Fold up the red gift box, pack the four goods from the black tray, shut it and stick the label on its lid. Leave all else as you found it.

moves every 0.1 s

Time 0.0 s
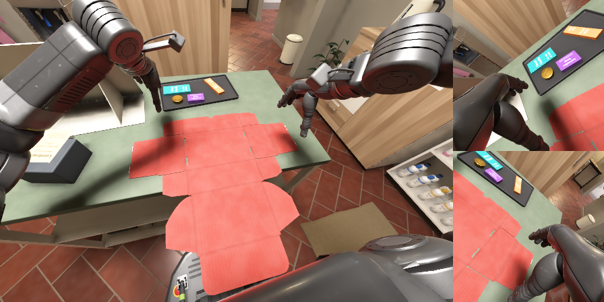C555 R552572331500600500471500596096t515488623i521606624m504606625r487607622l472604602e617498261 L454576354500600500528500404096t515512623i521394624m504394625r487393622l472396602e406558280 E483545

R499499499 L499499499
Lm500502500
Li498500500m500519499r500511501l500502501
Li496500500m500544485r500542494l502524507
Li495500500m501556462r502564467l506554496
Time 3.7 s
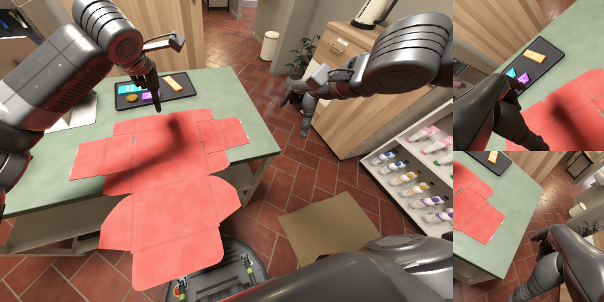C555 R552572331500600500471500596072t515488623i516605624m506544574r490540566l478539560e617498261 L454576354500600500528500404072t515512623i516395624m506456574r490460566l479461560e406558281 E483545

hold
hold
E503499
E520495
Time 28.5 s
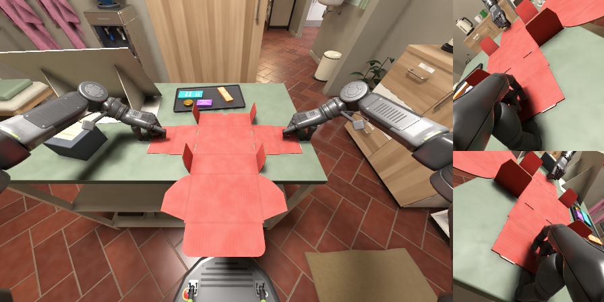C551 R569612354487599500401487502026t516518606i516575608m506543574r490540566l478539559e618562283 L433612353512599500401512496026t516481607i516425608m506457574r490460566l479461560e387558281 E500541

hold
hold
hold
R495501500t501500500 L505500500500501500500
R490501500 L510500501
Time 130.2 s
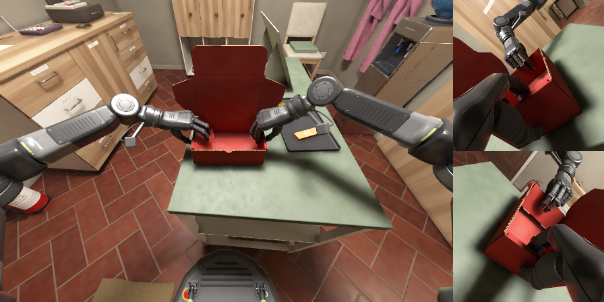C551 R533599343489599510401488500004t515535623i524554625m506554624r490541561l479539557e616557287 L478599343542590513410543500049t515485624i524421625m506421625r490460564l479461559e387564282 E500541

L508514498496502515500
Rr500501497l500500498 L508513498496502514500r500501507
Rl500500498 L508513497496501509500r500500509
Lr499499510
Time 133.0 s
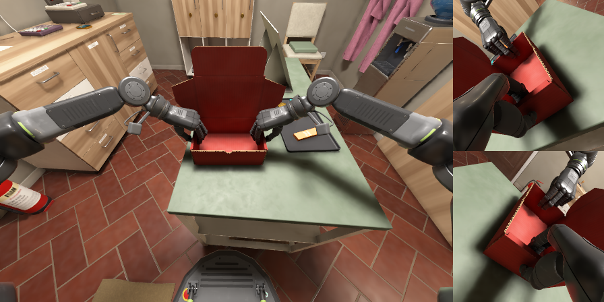C551 R533600343488599510401488500004t515536623i523554625m507554624r489543556l478541551e616557287 L475600343512599509401512500004t516461622i523442624m506442623r490456556l478459551e392553287 E500541

hold
hold
hold
Lt501490497i499505499m500505499
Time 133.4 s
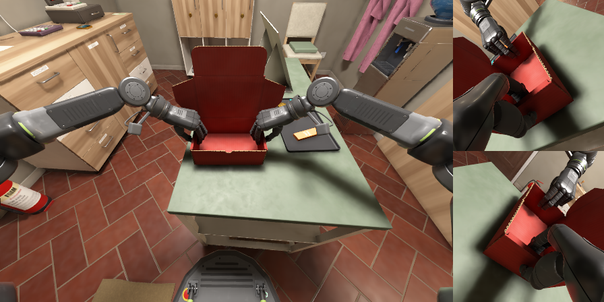C551 R533600343488599510401488500004t515536623i523554625m507554624r489543556l478541551e616557287 L475600343512599509401512500004t516461621i523442624m506442623r489456556l478459551e392553287 E500541

Lt500499500i500501500m500501500
Lt500501500i500499500m500499500
Lt500501500i500498500m500498500
Lt500501500i500497500m500497500r500500501
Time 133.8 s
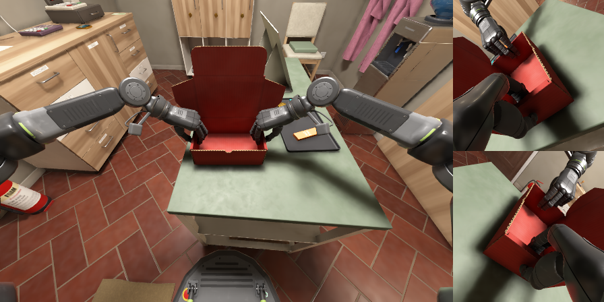C551 R533600343488599509401488500004t515536623i523554625m507554624r489543556l478541551e616557287 L476600343512599510401512500008t516464622i523441624m507441623r490456555l478458550e391553287 E500541

Lt500500499i500498500m500498500
Li500500499
Lt500499499i500501500
Lr500500502
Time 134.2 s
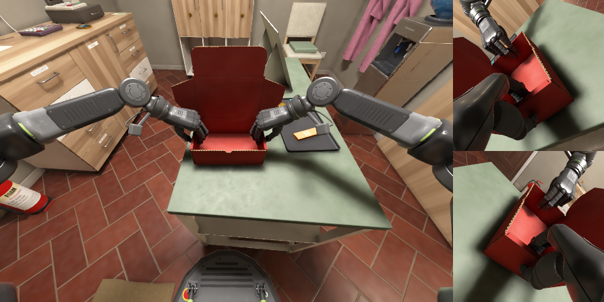C551 R533600343488599509401488500004t515536623i523554625m507554624r489543556l478541551e616557287 L476600343512599510401512500011t516465622i523440624m507439623r490456555l478458550e391553287 E500541

hold
L499510499498500498500t500505501i500495501m500495501r500500504l500501503
L501510499498500493500t499508502i500493501m500494501r500502508
L501510499498500489500t499510502i501493501m500494501r500503511l501502506
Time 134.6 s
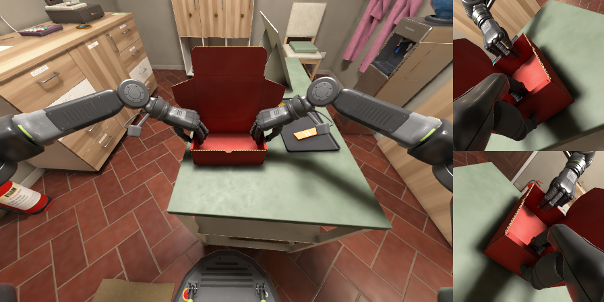C551 R533600343488599510401488500004t515536623i523554625m507554624r489543556l478541551e616557287 L476600343517598511401517500018t515469622i523436625m507435624r490457557l478459552e390555286 E500541

L502510499497500487500t500506502m500497501r500502509l501501503e494517493
L503508499497500489500t500506501i501495500m500495501r500503511
L504504499497500492500r500501510l500500502
L504500499497501495500r500500510
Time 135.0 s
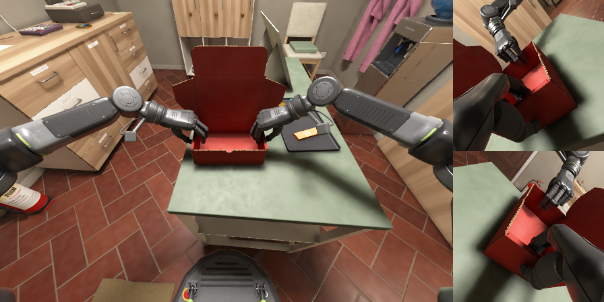C551 R533600343489599510401489500004t515535623i523554625m507554624r489543556l478541551e616557287 L477600343531594511405531500030t515476624i524431625m507431625r490461563l478460556e388560283 E500541

L504496499498501496500i500498500r500498509
L504495499r500498508l500500502
Lr500498504
Lr499497503
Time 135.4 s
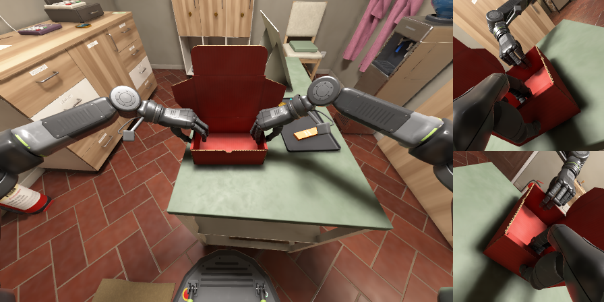C551 R533600343488599509401488500004t515535623i523554625m507554624r489543556l478541551e616557286 L478598342535593509407536499034t515478624i524428625m507429625r490460572l478461559e388560282 E500541

Lr499497501l501500501
hold
Rt502517494i499491496m499491496 Lr500499500
Rt501506499i500497499m500497499 Lr500500499
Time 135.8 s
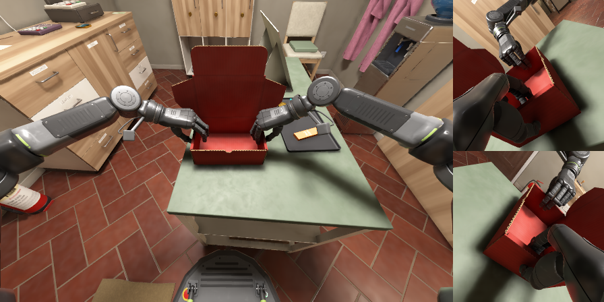C551 R533600343488599509401488500004t515535623i523554625m507554625r489543556l478541551e616557286 L478598342535593509407536500034t515478624i524428625m507429625r489458572l479461559e388560283 E500541

Rt500499500i500501500m500501500 Lr500501498
Rt500499500i499501500m500501500
Rt500498500i499502500m500502500 Lr500501498
Rt500498500i499502500m500502500 Lr501501498
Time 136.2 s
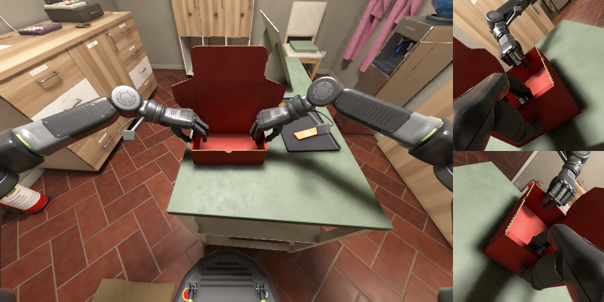C551 R533600342488599509401488500008t515534623i523556626m507556625r489543555l478541551e616557286 L478598342535593509407536500034t515478624i524428625m507429625r489458571l479461559e388560282 E500541

Rt500494500i500507500m500507500r500499502l500499501 Lr501501497
Rt500494501i500508500m500507500r501497504
Rt500496501i501506500r500499507l501498505 Lr500500498
Rt500500501m500503500r500499508l501499504 Lr500500498
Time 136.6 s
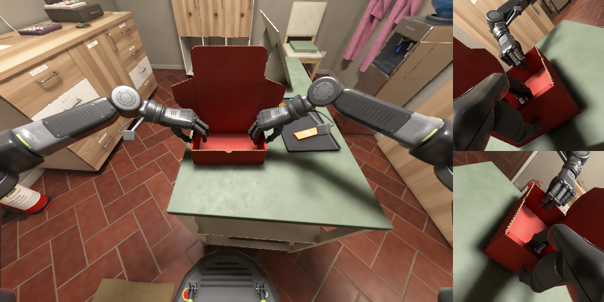C551 R533600343488599510401488500020t515528624i523563625m507563625r490541557l477541552e616557286 L478598342535593509407536500034t515478624i524428625m507429625r490459568l479461559e388560282 E500541

Rr500500512l501498504
Rl501500504
Rr500500510l501500504
Rr500501508l501500502
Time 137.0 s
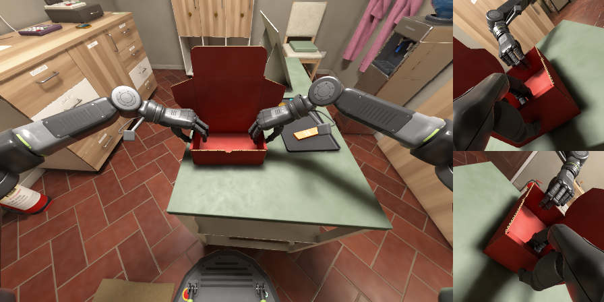C551 R533599343488599511401488500021t515529624i524564625m507565625r490539565l479539558e616557286 L478598342535593509407536500034t515478624i524428625m507429625r490459566l479461559e388561283 E500541

R499504499t500497500i500503500m500503500r500502508l500500501 L500498500t500499500i500502500m500501500
R498495498498499500500t500495500i500506500m500505500 L501490499500500503500t501496499i499501500m500502499
R496483498498499501500 L502480499500500506500t501490498i499504499m499505498r500500497l500500498
R495473497499500502500r499501504 L503473498500500509500t501484497i499506499m499507498
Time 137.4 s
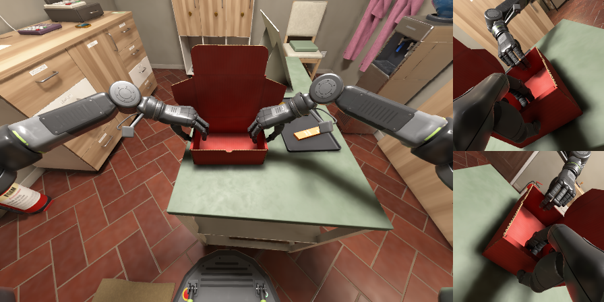C551 R533597342487599509401487499029t515525624i524569625m507569625r490541573l479539559e616556285 L478594342532594509405532499030t515475624i523430625m506431624r490459566l479461559e388558283 E500541

R496468497500500503500r500500496 L503472497500500509500l501500497
R497468496500500503500r500499497e499488501 L503473497500500509500t499506502i501498501m500497502r500500502l500500502e508474508
R500470498t500499500i500502500m500503500r500499497e500488500 L502474498500499508500t499511502l500500502
R519481501499504501500t500494500i500508500m500508501r500500498e508492492 L498479500498493505500t499512502
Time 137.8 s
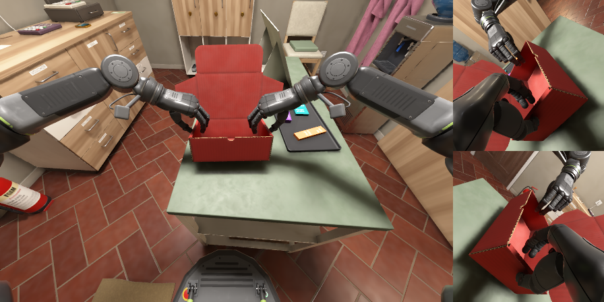C551 R531585341484598509401484500034t515521625i524570625m507570625r490541570l479539559e616551285 L479585341521597508402521499023t515471624i524433625m506433625r491460565l479461558e391548285 E500541

R541493503498508500500t500487500i500513500m500513501r500500497e517498482 L493485502496486501500
R554500505498510499500t500484500i500516500m500516500r500500498e521501477 L490489503495481499500t500501500
R555501504498510498500t500489500r500500498e519501477 L490488502495480498500t501498500
R555501505498510498500r500500498e517500478 L489488502494480498500
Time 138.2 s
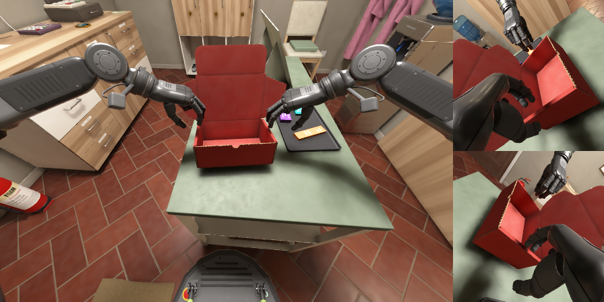C551 R547582343485599509402485510062t515508625i524585626m507585626r490540568l479539559e624551277 L476579342518598507404519479034t514479625i524430625m506430626r490459566l479461559e388543282 E500541

R555500505498510498500 L489488502495480498500t501498500
R554501505498510498500 L489489503495481498500
R555501505497510497500 L489488503495481498500
R554501506498510497500 L489488502495481498500
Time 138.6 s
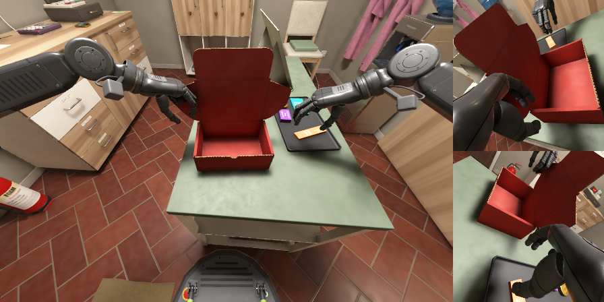C551 R570583345489599508404487525068t515505625i524588626m507589625r490541566l479539559e629551269 L471575343519598504414519452032t515477625i524430625m506430626r490459566l479461559e384539277 E500541

R555500506498510497500e506497489 L489488502495480499500
R554500505498510498500e505496491 L489488502495480499500
R554500505498510498500e504497492 L489487502495480498500
R554501505498510498500e502499496 L489489502494480498500
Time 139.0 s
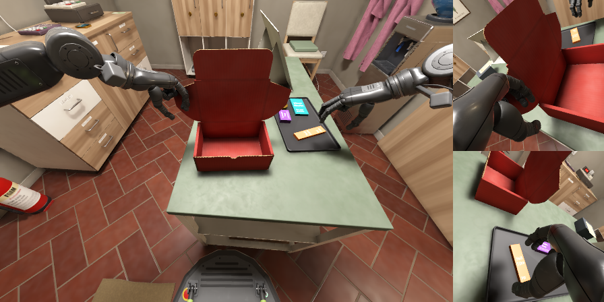C551 R595584348493600505409491540068t515505625i524588626m507589625r490540566l479539559e632551264 L467570345521598503434516427032t515477625i524430625m506430626r490459566l479461559e382535274 E500541

R554501505498510497500e500500499 L489488503494481498500
R553500505498510497500e499496503 L489487503495481498500
R554501505498510497500 L488489502495480499500
R554499506498510498500 L488489502495480499500
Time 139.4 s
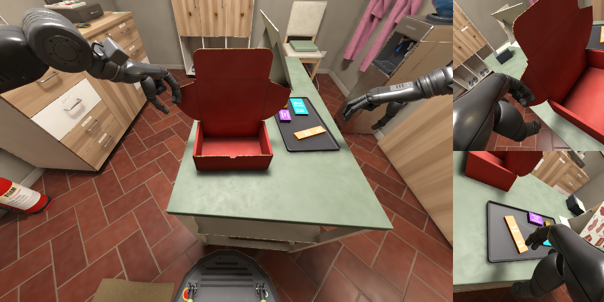C551 R617584351497600503415495553068t515505625i524588626m507589625r490540566l479539559e632549264 L462565346523597501457511411032t515477625i524430625m506430626r490459566l479461559e382531271 E500541

R553499505498509498500 L489487502495481498500e502487496
R551500505498509497500 L490489502495482498500e503486497
R549500505498509497500 L490489502495482499500
R533499503499507498500 L489489502495482499500
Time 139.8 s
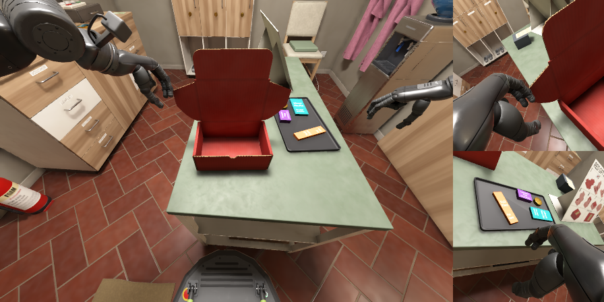C551 R639585353499600500422499563068t515505625i524588626m507589625r490540566l479539559e627548273 L458561347525597500482505402032t515477625i524430625m506430626r490459566l479461559e383526270 E500541

R514499501 L489489502495482498500
L491491501497486499500
hold
hold
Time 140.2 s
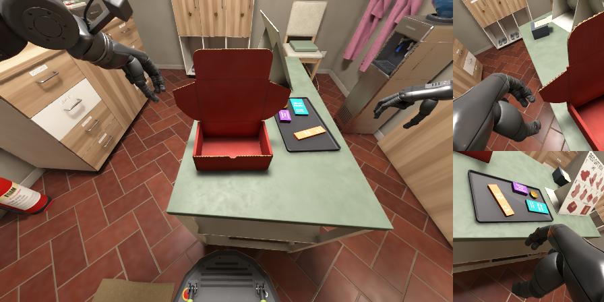C551 R643585354500600500424500565068t515505625i524588626m507589625r490540566l479539559e625547275 L455558348526596501500501400032t515477625i524430625m506430626r490459566l479461559e384523270 E500541

L499500499500500500500
hold
L499499499
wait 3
R498498498 L498498499
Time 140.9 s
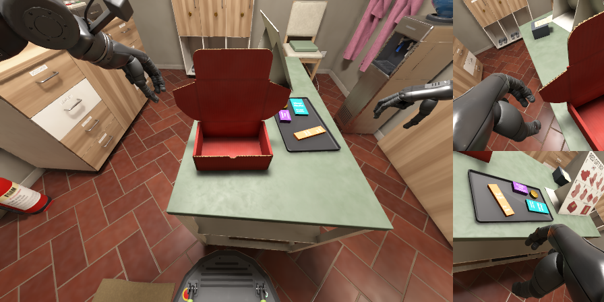C551 R643585354500600500424500565068t515505625i524588626m507589625r490540566l479539559e625547275 L455558348526597501501500400032t515477625i524430625m506430626r490459566l479461559e384523270 E500541

hold
hold
hold
B500499502
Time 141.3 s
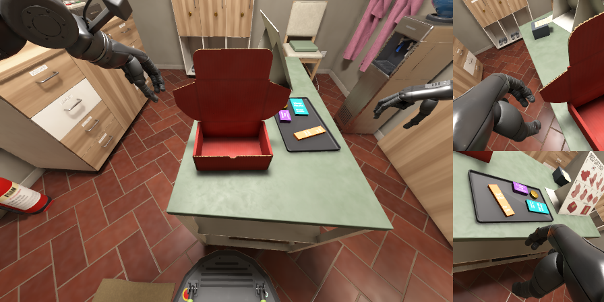C551 R642585353500600500424500565068t515505625i524588626m507589625r490540566l479539559e625547275 L455558348526597501501501400032t515477625i524430625m506430626r490459566l479461559e384524270 E500541

B498492512
B496481529
B494469547
R503501498500500500500 B493461559
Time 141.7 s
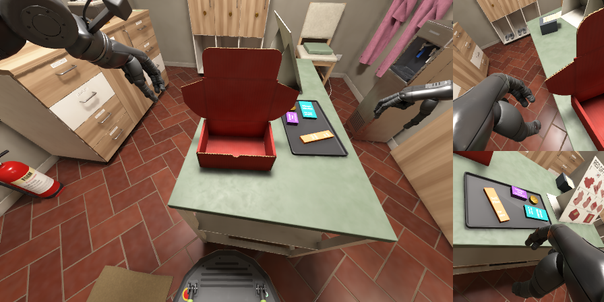C551 R643585353500600500424500565068t515505625i524588626m507589625r490540566l479539559e626547272 L455558348527596501501500400032t515477625i524430625m506430626r490459566l479461559e384523273 E500541

R502501499 B493455565
B493456565
B493459561
B494468549
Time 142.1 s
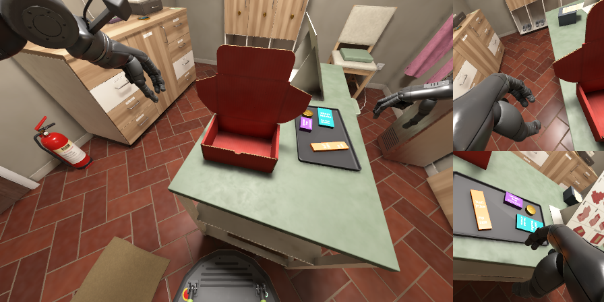C551 R642586354500600500424500565068t515505625i524588626m507589625r490540566l479539559e624547275 L455558348526597501501501400032t515477625i524430625m506430626r490459566l479461559e383524270 E500541

L497500499 B496478534
B498490516
B497493512
B492487522
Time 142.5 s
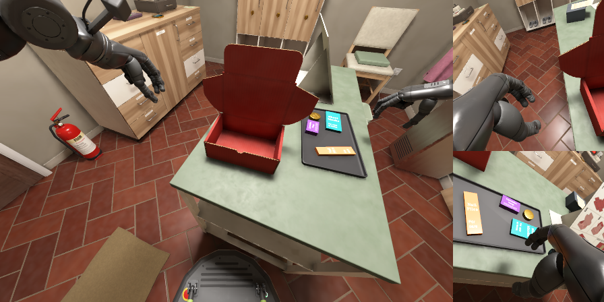C551 R642585353501600500424501565068t515505625i524588626m507589625r490540566l479539559e626547273 L455558348527596500501500400032t515477625i524430625m506430626r490459566l479461559e384524270 E500541

B486476542
B482467556
B479461564
B478460566
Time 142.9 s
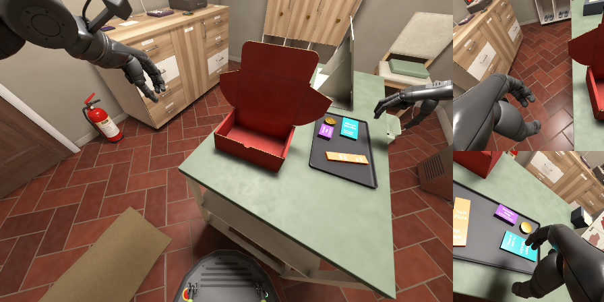C551 R642585353500600500424500565068t515505625i524588626m507589625r490540566l479539559e625547273 L455558348526596501500501400032t515477625i524430625m506430626r490459566l479461559e383523274 E500541

B480463563
B483469554
B488477539
B493488520
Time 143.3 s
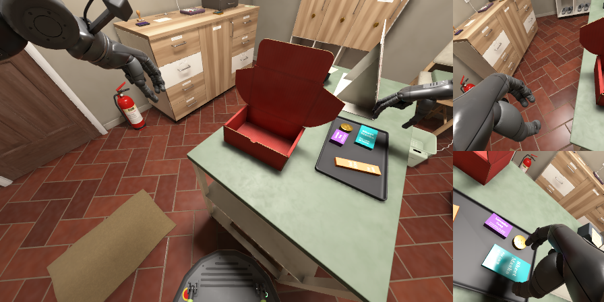C551 R642586354500600500424500565068t515505625i524588626m507589625r490540566l479539559e624547275 L455558349526597501501501400032t515477625i524430625m506430626r490459566l479461559e383524272 E500541

hold
hold
hold
hold
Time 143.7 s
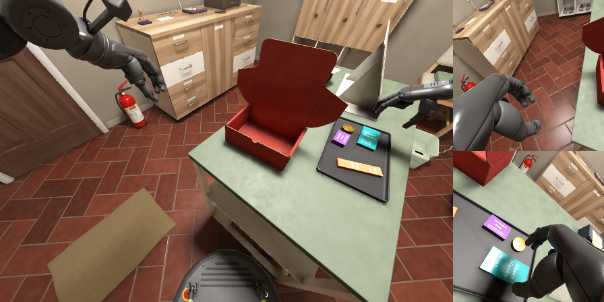C551 R642585354500600500424500565068t515505625i524588626m507589625r490540566l479539559e625547275 L455558348526596500501500400032t515477625i524430625m506430626r490459566l479461559e384524270 E500541

hold
hold
hold
hold
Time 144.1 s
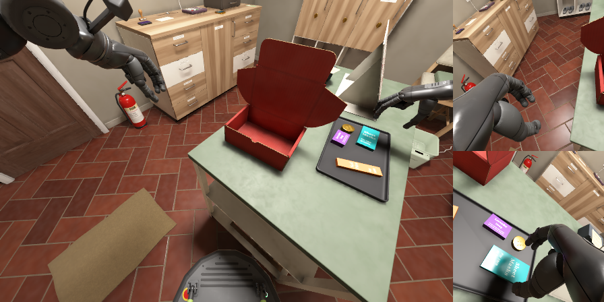C551 R642585353500600500424500565068t515505625i524588626m507589625r490540566l479539559e625547275 L455558348526597501500501400032t515477625i524430625m506430626r490459566l479461559e384523270 E500541

R498510500t500497500i500503500m500503500
R497522502
R497529502500499500500
R496528503
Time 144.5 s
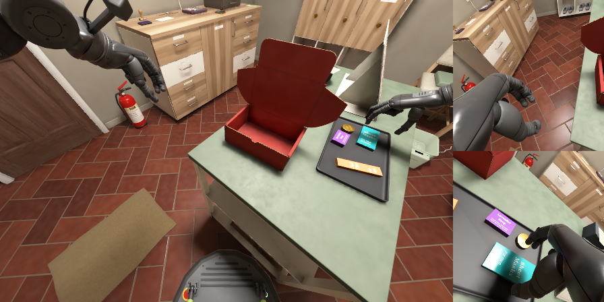C551 R642594354500600500424500565074t515502625i524591626m507591625r490540566l479539559e625551275 L455558348526597501501500400032t515477625i524430625m506430626r490459566l479461559e384523270 E500541

R497528502
R497527501500499500500
R498522500
R499517500
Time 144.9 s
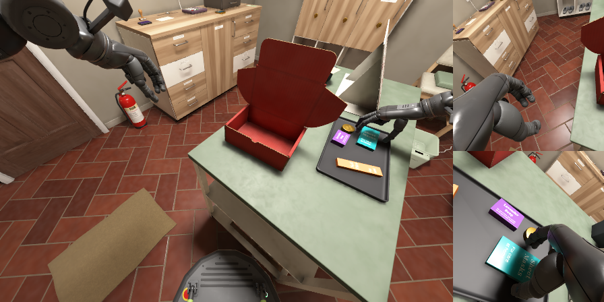C551 R641605355500600500423500564074t515502625i524591626m507591625r490540566l479539559e624556276 L455558348526597501501500400032t515477625i524430625m506430626r490459566l479461559e384523270 E500541

R499511499
R499506499
R499501499
hold
Rm499500500
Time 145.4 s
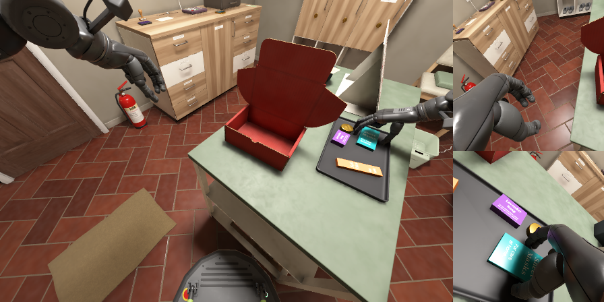C551 R641608355500600500423500564074t515502625i524591626m507591625r490540566l479539559e624558277 L455558348526597501501501400032t515477625i524430625m506430626r490459566l479461559e384523270 E500541

Rt500504500i500495500m499494500
Rt500509500i500490500m500489500
Rt500510500i500489500m500488500
Rt500510500i500489500m500488500
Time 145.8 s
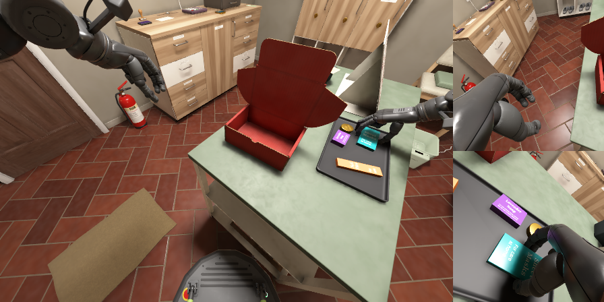C551 R641608355500600500423500564056t515510625i524581626m506581625r490540566l479539559e624558277 L455558348526597501501500400032t515477625i524430625m506430626r490459566l479461559e384523270 E500541

Rt500509500i500495500m500495500
Rt500501500i500499500m500499500
Rt501507499i499498499m500498499r500500498l500500499
Rt501513498i499495499m500495498r500500497l501500497
Rt501514498i499494499m500494498
Rt500515498i500491499m500491498r500500497l501501497
